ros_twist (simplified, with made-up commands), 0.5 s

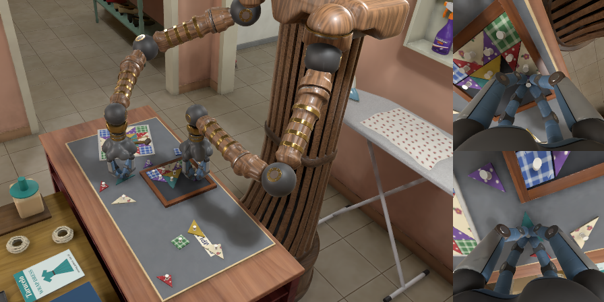R 712 -106 914, 0 0 -100, 87 49 0, 6, tips 0 -13 178, 13 -1 179, 0 13 179, -13 0 179. L 458 39 921, 0 -1 -100, -95 -30 0, 14, tips 0 17 178, 17 0 179, 0 -17 178, -17 0 179. Base. Camera 1103 1229 2078, -44 -66 -61, -86 51 6

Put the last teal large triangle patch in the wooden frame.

right_twist: {linear: {x: 0.001, y: 0.000, z: 0.031}, angular: {x: 0.00, y: 0.00, z: 0.00}}
right_gripper: {position: 0.000}
right_thumb: {thumb_x: 0.000, thumb_y: 0.003, thumb_z: -0.002}
right_index: {index_x: -0.005, index_y: -0.001, index_z: -0.002}
right_middle: {middle_x: 0.000, middle_y: -0.005, middle_z: -0.004}
right_ring: {ring_x: 0.006, ring_y: 0.000, ring_z: -0.004}
left_twist: {linear: {x: 0.000, y: 0.000, z: 0.031}, angular: {x: 0.00, y: 0.00, z: 0.00}}
left_gripper: {position: 0.016}
left_thumb: {thumb_x: 0.000, thumb_y: 0.002, thumb_z: 0.001}
left_index: {index_x: 0.002, index_y: 0.000, index_z: -0.001}
left_middle: {middle_x: 0.000, middle_y: -0.002, middle_z: 0.000}
left_ring: {ring_x: 0.000, ring_y: 0.000, ring_z: 0.000}
cmd_vel: {linear: {x: 0.000, y: 0.000}, angular: {z: 0.000}}
